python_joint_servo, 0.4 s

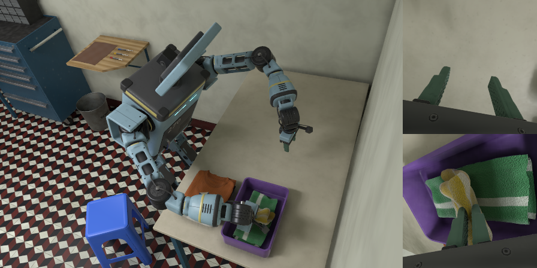R joints 104 33 -81 57 -71 78 -167, 632 -211 880, -6 48 -87, 10 -87 -49, 8. L joints 134 22 -126 77 -71 74 49, 591 199 918, -1 15 -99, 3 -99 -15, 60. Torso joints 415. Base. Camera 1018 -822 2118, -49 51 -70, 80 59 -13
right.servo_j([1.806, 0.573, -1.419, 0.996, -1.247, 1.366, -2.914])
right.gripper.move(0.008)
left.servo_j([2.345, 0.375, -2.205, 1.345, -1.236, 1.285, 0.847])
left.gripper.move(0.060)
torso.move(0.415)
base.move(0.000, 0.000, 0.000)

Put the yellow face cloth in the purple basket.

right.servo_j([1.797, 0.574, -1.416, 0.973, -1.246, 1.366, -2.942])
right.gripper.move(0.004)
